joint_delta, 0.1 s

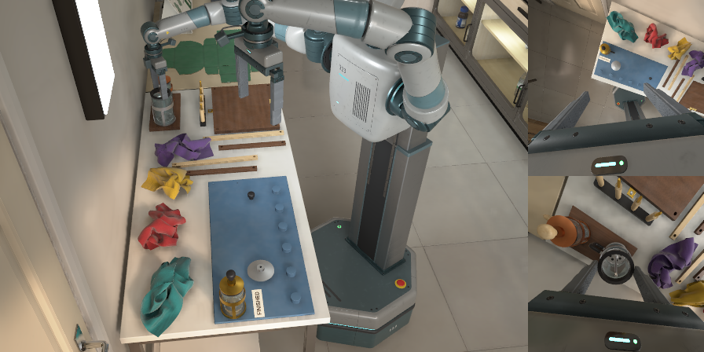R joints 80 83 -89 70 -88 81 -9, 473 -772 164, 0 0 -100, 8 100 1, 85. L joints 147 17 -127 70 -36 99 -141, 584 142 647, 0 0 -100, 0 -100 0, 128. Torso joints 734. Base. Camera 1169 1035 1377, -41 -62 -67, -83 56 -1

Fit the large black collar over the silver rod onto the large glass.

R497498499498501496499495 L500499500499500500500500 B500500500
